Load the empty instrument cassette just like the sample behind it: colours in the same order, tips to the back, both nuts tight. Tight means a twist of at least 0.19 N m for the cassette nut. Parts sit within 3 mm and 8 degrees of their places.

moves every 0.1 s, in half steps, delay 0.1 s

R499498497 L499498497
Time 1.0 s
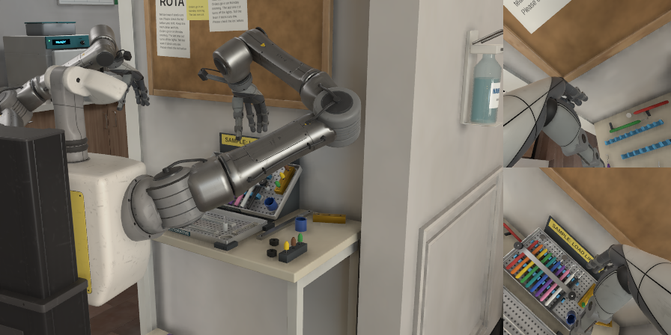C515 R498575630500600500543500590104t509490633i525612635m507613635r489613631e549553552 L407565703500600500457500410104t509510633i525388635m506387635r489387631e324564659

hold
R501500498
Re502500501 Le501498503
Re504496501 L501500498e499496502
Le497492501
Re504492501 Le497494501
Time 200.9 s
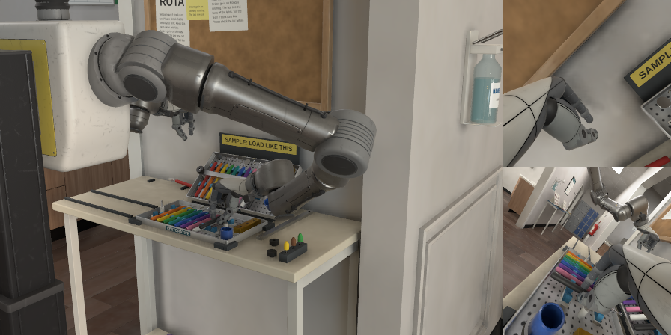C515 R479627602466590527429456555000t517538634i518561635m507549568r489546561e546557505 L450589702518589541444544430006t515468634i518440636m507452568r489454561e337553668

hold
hold
R499500497500502500500
R499504497499504502500
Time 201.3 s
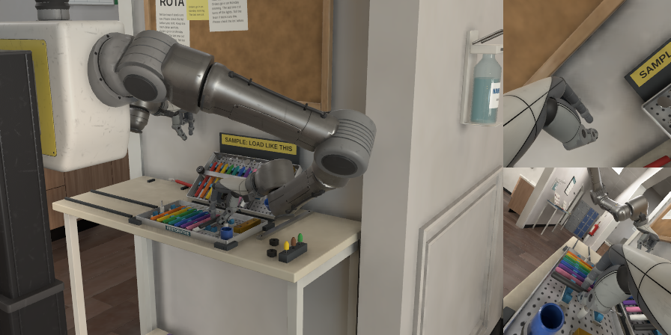C515 R479627603466590527429456555000t517539634i518561636m507549568r489546561e546557506 L450589702518589541444544430006t515468634i518440636m507452568r489454561e337553668

R498506499499504502500
R498508499500504500500
R498510499t503510497
R498514499t503510497
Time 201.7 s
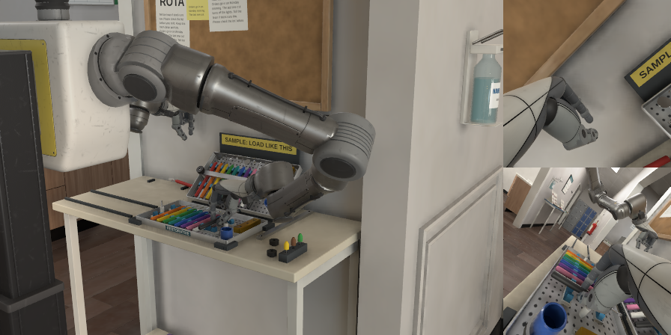C515 R479628603466590527431456557000t517539634i518561636m507549568r489546561e545559505 L450589702518589541444544430006t515468634i518440636m507452568r489454561e337553668

R498512499t503510497
R499508497t503510497
Rt503510497
Rt504510497
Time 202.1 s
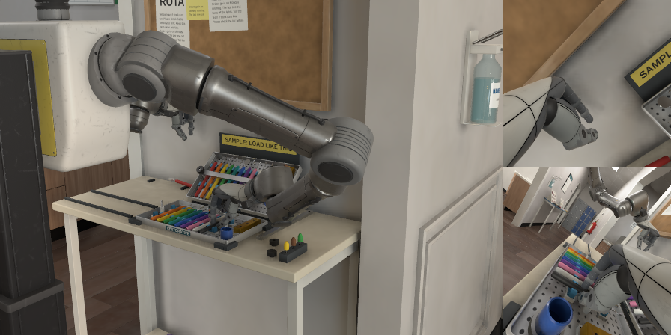C515 R479631603466590527431456557000t517539634i518561636m507549568r489546561e544561505 L450589702518589541444544430006t515468634i518440636m507452568r489454561e337553668

R500498500t504510497
Rt504510497
Rt499495500i500499500
Rt499496500i500499500
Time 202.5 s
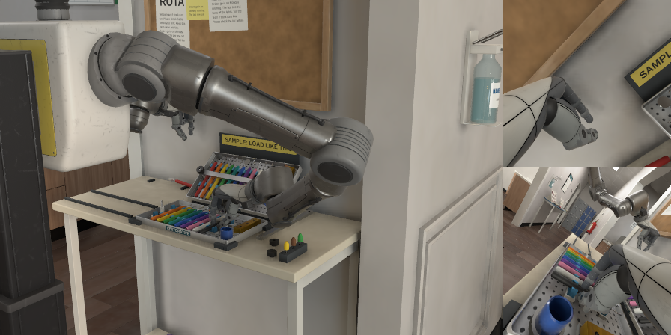C515 R479631603466590527431456557000t517539634i518561636m507549568r489546561e544561505 L450589702518589541444544430006t515468634i518440636m507452568r489454561e337553668

Rt500497499i500499500
Rt500497500i500499500
R499500497t500499500
hold
Rt500501500
